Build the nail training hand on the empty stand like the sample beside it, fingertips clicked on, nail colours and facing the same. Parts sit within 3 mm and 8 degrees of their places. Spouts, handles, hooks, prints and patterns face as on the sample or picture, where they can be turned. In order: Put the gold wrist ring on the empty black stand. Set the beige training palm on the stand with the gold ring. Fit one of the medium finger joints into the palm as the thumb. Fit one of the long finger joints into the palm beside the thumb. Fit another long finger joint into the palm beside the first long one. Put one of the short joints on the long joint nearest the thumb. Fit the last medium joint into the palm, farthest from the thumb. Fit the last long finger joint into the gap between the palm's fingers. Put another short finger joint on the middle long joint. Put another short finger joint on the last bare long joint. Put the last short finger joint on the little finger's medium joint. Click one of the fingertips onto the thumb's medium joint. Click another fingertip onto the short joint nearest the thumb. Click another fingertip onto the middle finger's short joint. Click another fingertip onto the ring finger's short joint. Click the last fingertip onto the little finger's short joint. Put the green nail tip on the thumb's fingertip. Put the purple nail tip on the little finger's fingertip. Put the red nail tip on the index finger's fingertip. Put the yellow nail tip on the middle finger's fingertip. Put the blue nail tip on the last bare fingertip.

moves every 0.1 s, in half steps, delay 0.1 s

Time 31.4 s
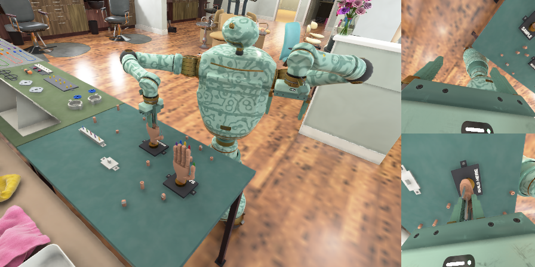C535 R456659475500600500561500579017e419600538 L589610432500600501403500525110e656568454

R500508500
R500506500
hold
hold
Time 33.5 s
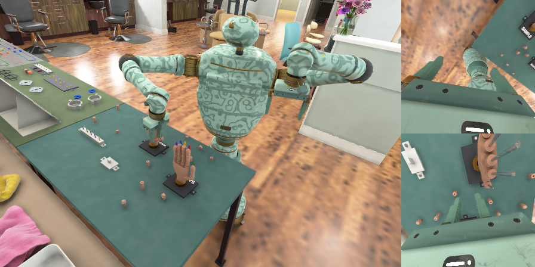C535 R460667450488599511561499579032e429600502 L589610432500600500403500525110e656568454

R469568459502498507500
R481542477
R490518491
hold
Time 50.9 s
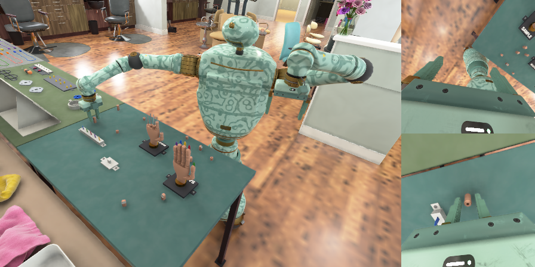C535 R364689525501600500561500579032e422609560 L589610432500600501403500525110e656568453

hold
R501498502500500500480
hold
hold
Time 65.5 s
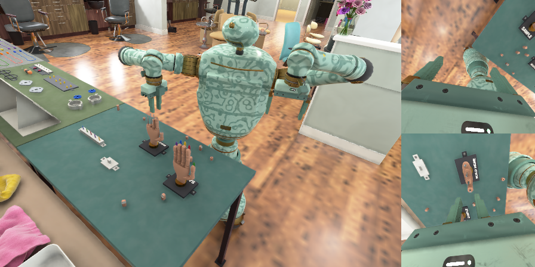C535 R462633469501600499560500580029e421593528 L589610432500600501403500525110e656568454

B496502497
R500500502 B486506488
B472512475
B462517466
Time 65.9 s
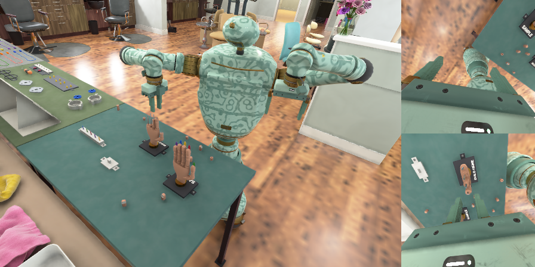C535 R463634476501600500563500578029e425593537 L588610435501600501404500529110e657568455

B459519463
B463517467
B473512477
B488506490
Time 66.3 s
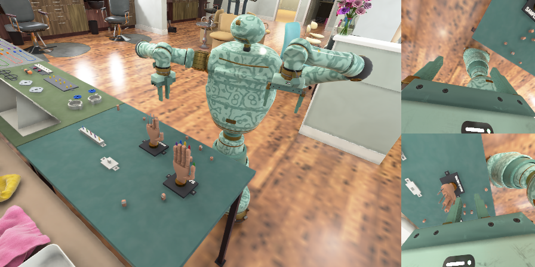C535 R469633500500600499570500572029e436593563 L590609447500600500407500538110e659568459

hold
hold
hold
hold
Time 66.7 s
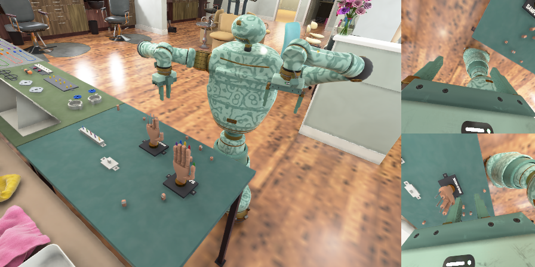C535 R469634500501600499570500572029e436593563 L590610446501600501407500538110e660568459

hold
hold
hold
R505500489500502500503
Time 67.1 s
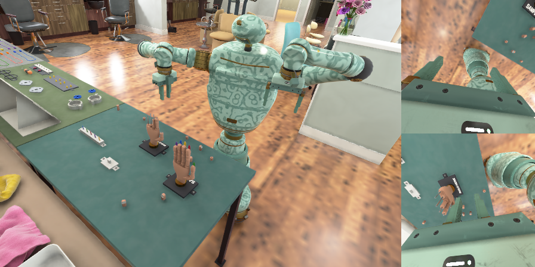C535 R469633500501600499570500572029e436593563 L590610446500600501407500538110e660568459

R512508476
R522542450500504500500
R530578427500506500500
R535596414500508500500
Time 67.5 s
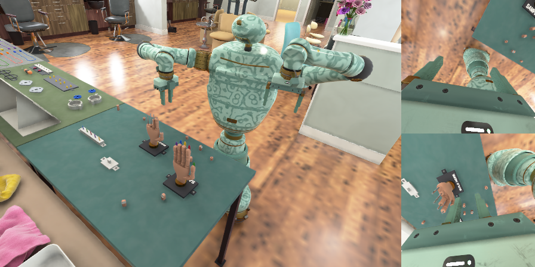C535 R473642490501600500572500569032e437595553 L590610446500600500407500538110e660568459

R538600412500508500500
R537602414498508500500
R537602414498508500500
R535600414498508501500
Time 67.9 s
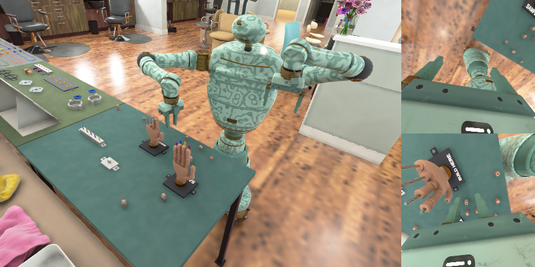C535 R480663472501600501576499565032e443605533 L590610446501600500407500538110e660568459

R534596418498508501500
R528574437498506500500
R519550457498504500500
R510524478
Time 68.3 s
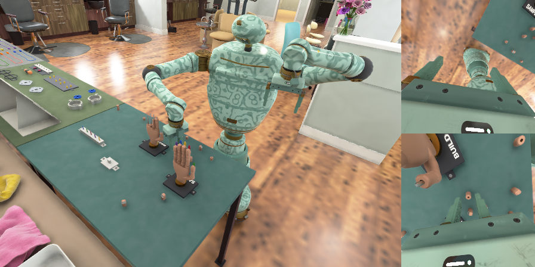C535 R486679458501600501579499561032e451614520 L590610446500600500407500538110e660568459

hold
hold
hold
hold
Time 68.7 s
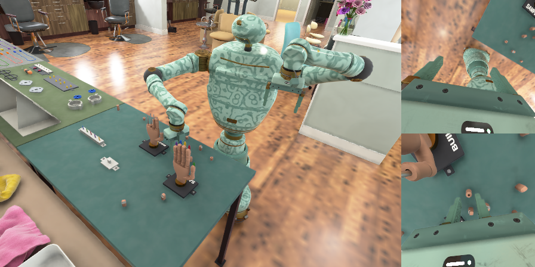C535 R486680457500600501579499561032e452615519 L590610446500600501407500538110e660568459

R501518502
R501534502
R501542502
R500538500
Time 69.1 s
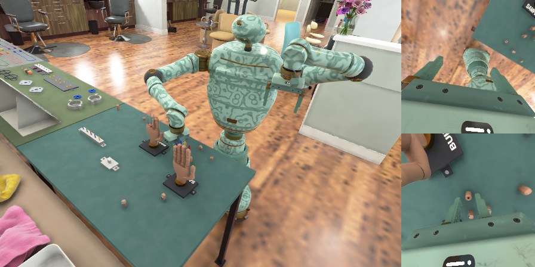C535 R487686457501600501579499561032e452618519 L590610446500600501407500538110e660568459

R500524500
hold
hold
R501498502498502500480
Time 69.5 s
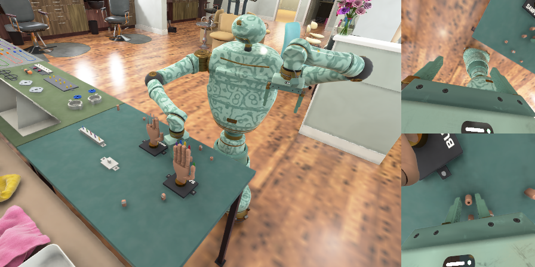C535 R487689457500600501579499561032e453620519 L590610446500600501407500538110e660568459

hold
R500498500500500500500
hold
hold
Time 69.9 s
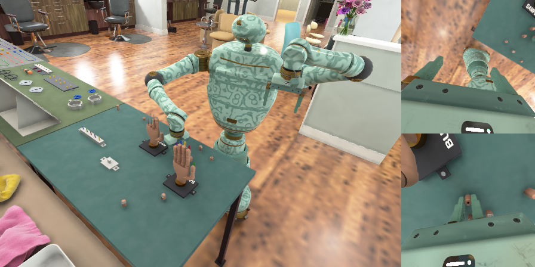C535 R487689457501600500579499561015e453620520 L590610446500600501407500538110e660568459

R500500502
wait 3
R498480500
R492456500500498500500
R478424499500494500500
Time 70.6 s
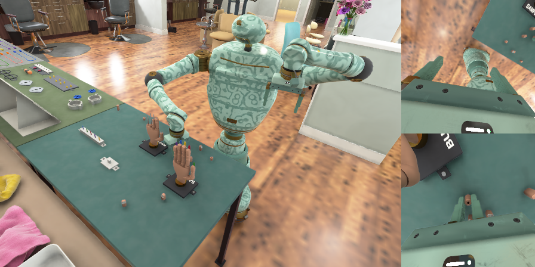C535 R486687457501600500579499561015e452618520 L590610446500600501407500538110e660568459

R465398500500492500500
R457382500500490500500
R453380499500490500500
R452380501502490500500
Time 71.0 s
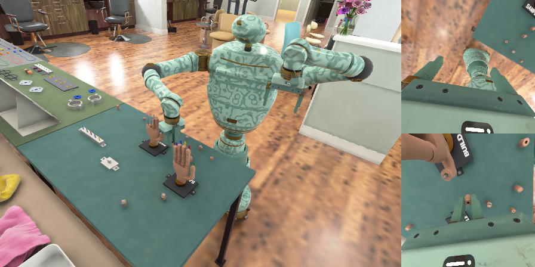C535 R479665457501600499575500566015e448606523 L590610446500600501407500538110e660568459

R451382507502488500500
R443392523502488500500
R434406544500488500500
R426428568500488500500
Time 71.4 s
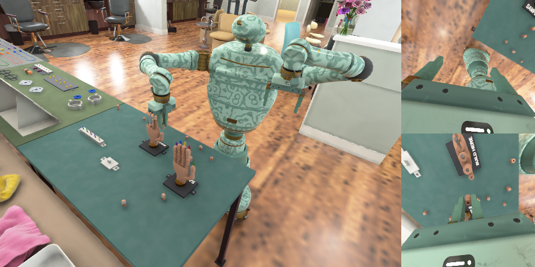C535 R467642460501600500569499572015e445594530 L590610446500600501407500538110e660568459

R425454587500488500500
R432494586502488500500
R445526573501490502500
R467544543502492500500
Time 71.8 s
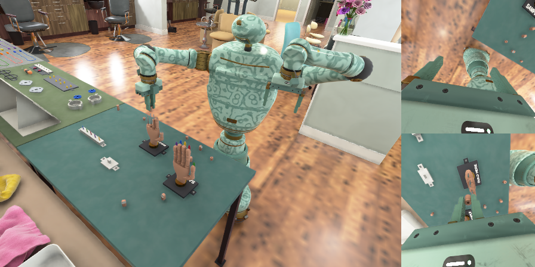C535 R453635477501600499563500578015e438595548 L590610446500600501407500538110e660568459

R487544518502494500500
R499528504
hold
R502500500
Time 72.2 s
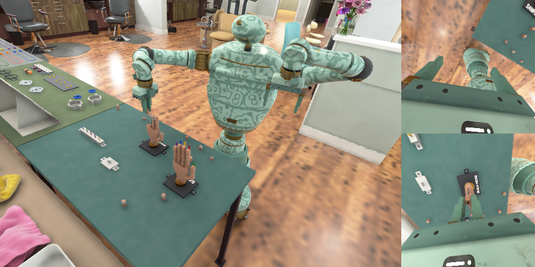C535 R450642480500600500560500580015e437598551 L590610446500600501407500538110e660568459

hold
R500500500
R500504500
R502508500
R502510500
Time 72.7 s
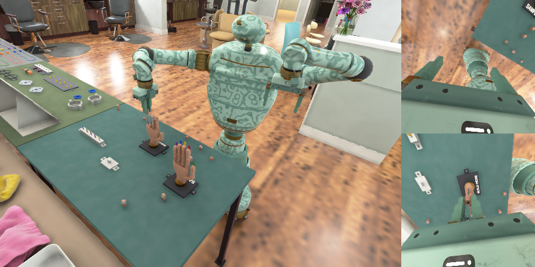C535 R450643480500600500560500580015e437599550 L590610446500600501407500538110e660568459

R501510502
R500510502
R500508500
R500504500
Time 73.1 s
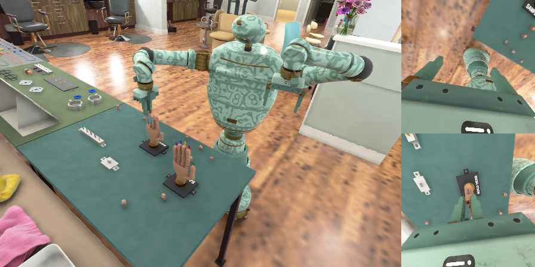C535 R450645480500600500560500580015e437600551 L590610446500600501407500538110e660568459

hold
hold
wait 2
R501514502
R501530502
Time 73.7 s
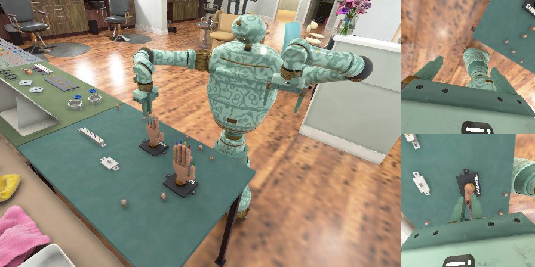C535 R450646480500600500560500580015e437600551 L590610446500600501407500538110e660568459

R500544500
R500548500
R500540500
R501526502
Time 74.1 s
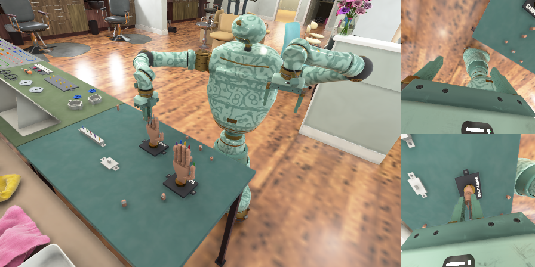C535 R450655480500600501560499580015e437604551 L590610446500600501407500538110e660568459

R501512502
hold
hold
hold
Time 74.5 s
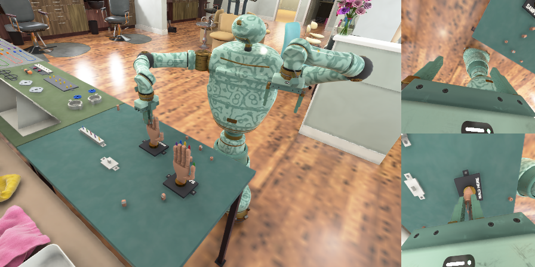C535 R450657480500600500560500580015e437605551 L590610446500600501407500538110e660568459

R500500500
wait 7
R500500500500500500514
hold
hold
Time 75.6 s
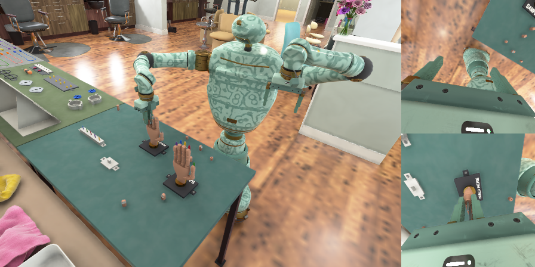C535 R450657480500600500560500580029e437605551 L590610446500600501407500538110e660568459

hold
R499496504
R490490514
R476490529
R450506560
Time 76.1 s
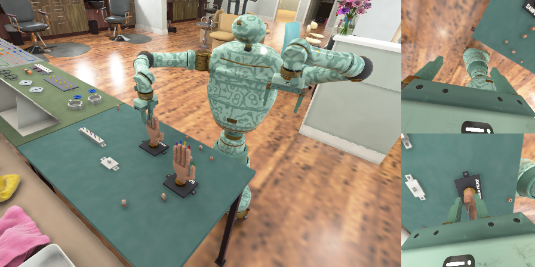C535 R448656483500600500560500580029e436605554 L590610446500600501407500538110e660568459

R428522585500502500503
R414530599
R414532600500500500500
R414532600
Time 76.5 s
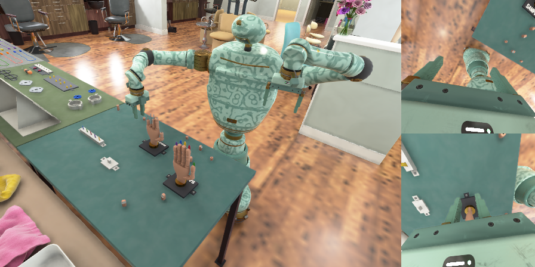C535 R431662502500600500561500580032e436606574 L590610446500600501407500538110e660568459

R414532600
R414532600
R414532600
R416532601
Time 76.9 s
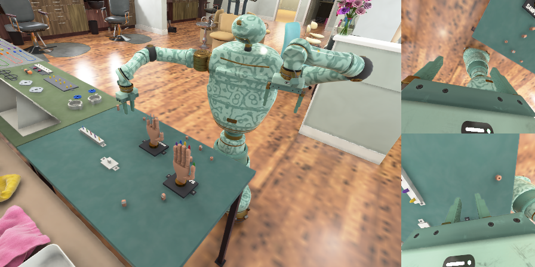C535 R413669523500600500561500580032e439605590 L590610446500600501407500538110e660568459

R416532599
R414530600
R418530601
R427526606
